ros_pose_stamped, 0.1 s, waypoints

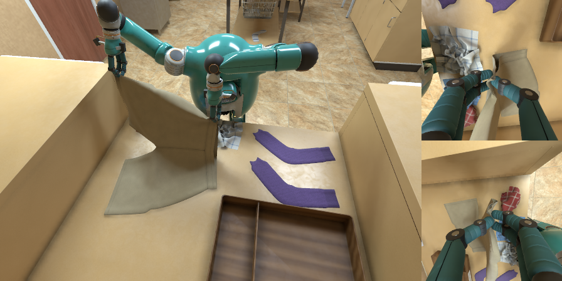R 237 -443 371, 16 -16 -97, -97 16 -18, 0, tips 0 -5 142, 12 7 145, -12 6 145. L 374 -40 236, 11 -2 -99, 98 -18 12, 0, tips 0 7 143, 12 -6 144, -12 -7 145. Base. Camera 1028 -7 878, -64 -6 -77, -3 100 -5
right_pose: {position: {x: 0.2373, y: -0.4432, z: 0.3708}, orientation: {x: -0.637, y: 0.762, z: -0.113, w: 0.009}}
right_gripper: {position: 0.0000}
right_thumb: {thumb_x: 0.0000, thumb_y: -0.0048, thumb_z: 0.1423}
right_index: {index_x: 0.0115, index_y: 0.0074, index_z: 0.1450}
right_middle: {middle_x: -0.0115, middle_y: 0.0061, middle_z: 0.1449}
left_pose: {position: {x: 0.3736, y: -0.0399, z: 0.2360}, orientation: {x: 0.767, y: 0.639, z: 0.037, w: 0.045}}
left_gripper: {position: 0.0000}
left_thumb: {thumb_x: 0.0000, thumb_y: 0.0065, thumb_z: 0.1428}
left_index: {index_x: 0.0115, index_y: -0.0064, index_z: 0.1443}
left_middle: {middle_x: -0.0115, middle_y: -0.0074, middle_z: 0.1450}
base: {forward: 0.0000, left: 0.0000, turn_left: 0.000}

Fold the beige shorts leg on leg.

right_pose: {position: {x: 0.2345, y: -0.4411, z: 0.3770}, orientation: {x: -0.637, y: 0.762, z: -0.114, w: 0.010}}
right_thumb: {thumb_x: 0.0000, thumb_y: 0.0108, thumb_z: 0.1334}
right_index: {index_x: 0.0115, index_y: -0.0064, index_z: 0.1381}
right_middle: {middle_x: -0.0115, middle_y: -0.0076, middle_z: 0.1385}
left_pose: {position: {x: 0.3731, y: -0.0394, z: 0.2363}, orientation: {x: 0.767, y: 0.639, z: 0.037, w: 0.045}}
left_thumb: {thumb_x: 0.0000, thumb_y: -0.0085, thumb_z: 0.1342}
left_index: {index_x: 0.0115, index_y: 0.0058, index_z: 0.1383}
left_middle: {middle_x: -0.0115, middle_y: 0.0055, middle_z: 0.1387}
